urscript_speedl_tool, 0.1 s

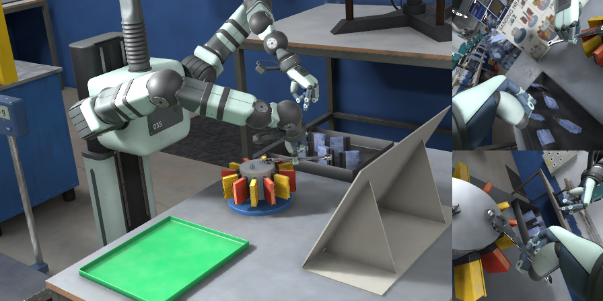R 122 682 1594, 12 99 6, 16 -8 98, 3, tips 15 27 90, 15 48 91, 5 37 53, -8 36 47. L 170 604 1797, 1 100 1, -77 0 64, 0, tips 18 -37 68, 15 -40 105, 5 -37 63, -8 -33 56. Base. Camera 784, -3 37 93, 100 9 0

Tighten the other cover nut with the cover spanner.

speedl(in_tool([0.000, 0.000, 0.000, 0.00, 0.00, 0.00]), a=5) # right
rq_move(255) # right
set_thumb([0.000, 0.000, 0.000]) # right
set_index([0.000, 0.000, 0.000]) # right
set_middle([0.000, 0.000, 0.000]) # right
set_ring([0.000, 0.000, 0.000]) # right
speedl(in_tool([0.000, 0.000, 0.000, 0.00, 0.00, 0.00]), a=5) # left
rq_move(255) # left
set_thumb([0.000, 0.000, 0.000]) # left
set_index([0.000, 0.000, 0.000]) # left
set_middle([0.000, 0.000, 0.000]) # left
set_ring([0.000, 0.000, 0.000]) # left
set_base([0.000, 0.000, 0.00])
